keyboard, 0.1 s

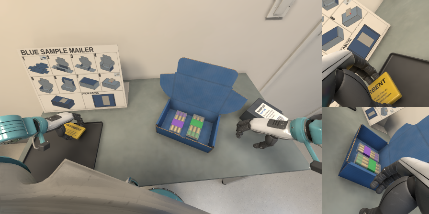R 306 448 184, 0 100 0, -72 0 69, 42, tips 15 18 124, 21 75 125, 4 75 126. L -371 531 260, 0 100 0, -34 0 -94, 50, tips 15 -14 124, 21 -78 125, 4 -79 125. Base. Head 18 54. Camera 579, 0 81 59, 100 0 0

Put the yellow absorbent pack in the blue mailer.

L> d23 r6 w11 e7 x15
